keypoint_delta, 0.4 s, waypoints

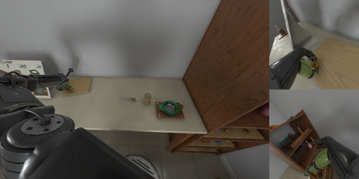R 489 189 -137, -2 37 93, 100 -6 5, 96, tips 15 -12 123, 21 106 124, 4 106 125, -13 107 122, -28 104 102. L -564 584 548, 6 97 23, 96 1 -29, 25, tips 15 -28 124, 23 -67 125, 6 -68 125, -10 -40 61, -21 -40 55. Base. Head 29 47. Camera 620, 0 73 68, 100 0 0

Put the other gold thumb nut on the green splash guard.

R500500500500500499500500499t500500500 L515428496490501501519501497t501485496i499507498m500509497r500499495l500499497 B500500500
